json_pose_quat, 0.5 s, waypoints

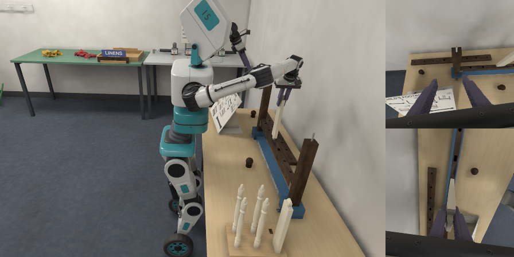R 545 0 398, 0 26 -97, -100 1 0, 18. L 399 323 519, 50 5 -86, 9 -100 0, 65. Base. Camera 36 -1308 958, 1 87 -49, 100 0 3
{"right": {"position": [0.545, 0.000, 0.398], "rotation": [0.091, -0.699, 0.704, 0.091], "gripper": 0.018}, "left": {"position": [0.399, 0.323, 0.519], "rotation": [0.014, -0.965, -0.043, -0.260], "gripper": 0.065}, "base": [0.000, 0.000, 0.000]}

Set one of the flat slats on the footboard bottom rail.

{"right": {"position": [0.545, 0.001, 0.385], "rotation": [0.092, -0.699, 0.704, 0.091], "gripper": 0.000}, "left": {"position": [0.399, 0.323, 0.520]}}
